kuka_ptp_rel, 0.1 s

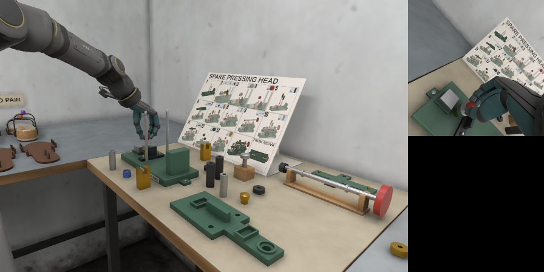R joints -57 52 -26 63 -7 41 50, 551 363 905, 0 0 -100, 100 0 0, 11, tips 14 27 105, 18 51 105, 4 50 106. Torso joints 512. Base. Camera 164 -355 1117, 63 73 -25, 76 -65 3

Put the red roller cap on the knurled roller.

GRIP(0.0)
